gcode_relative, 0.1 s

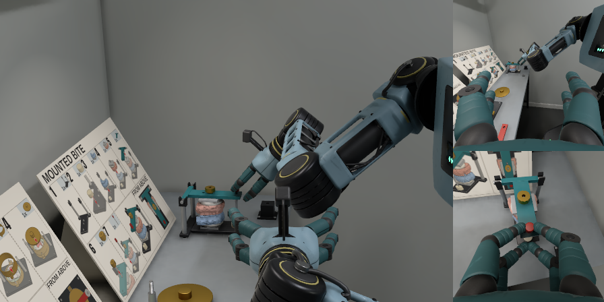R 308 -595 105, 51 -43 -74, -59 -81 6, 9, tips 18 -11 130, 19 15 131, -19 5 130, -19 -6 130. L 450 42 298, -34 -94 -7, -94 34 0, 112, tips 19 66 131, 19 -66 131, -19 -66 131, -19 66 131. Base. Camera 754 843 679, -26 -92 -30, -96 28 -3

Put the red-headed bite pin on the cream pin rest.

T1 G91 G1 X-0.1 Y0.1 Z-1.4 A0.0 B0.0 C0.0 S0.0
